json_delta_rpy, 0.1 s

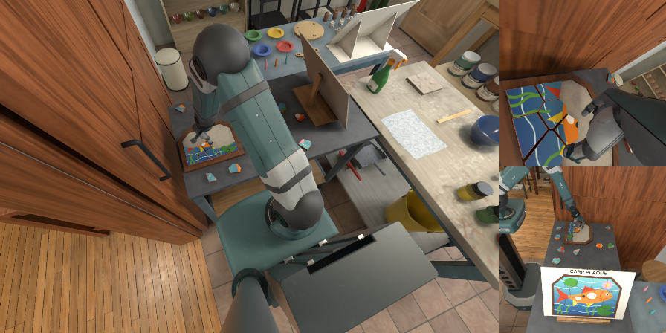R 539 136 51, -18 -13 -97, 91 35 -21, 41, tips 15 9 124, 15 86 126, 6 43 74. Base. Camera -3 149 817, 40 -17 -90, -40 -92 0

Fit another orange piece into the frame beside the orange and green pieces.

{"arm": {"position": {"x": 9.7, "y": -20.1, "z": 3.2}, "rotation": {"roll": 0.7, "pitch": -0.5, "yaw": -4.2}, "grip": 0.45}}
